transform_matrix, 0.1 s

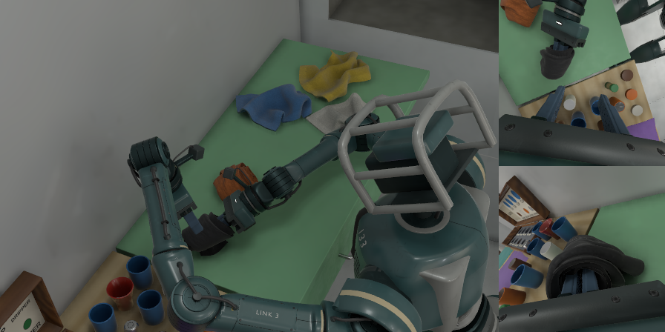R 518 28 840, 61 66 -44, 55 -75 -36, 4. L 482 113 999, -15 -21 -97, -82 58 1, 56. Base. Camera -222 990 2174, 39 -62 -68, -88 -46 -8
right matrix: 0.569 0.550 0.611 0.518 0.022 -0.753 0.658 0.028 0.822 -0.361 -0.440 0.840; gripper: 0.004
left matrix: -0.557 -0.816 -0.154 0.482 -0.790 0.577 -0.206 0.113 0.257 0.007 -0.966 0.999; gripper: 0.056
base: 0.000 0.000 0.000

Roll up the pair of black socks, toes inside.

right matrix: 0.517 0.589 0.621 0.526 0.095 -0.760 0.643 0.019 0.851 -0.273 -0.449 0.835; gripper: 0.000
left matrix: -0.557 -0.816 -0.154 0.482 -0.790 0.577 -0.206 0.113 0.257 0.007 -0.966 0.998
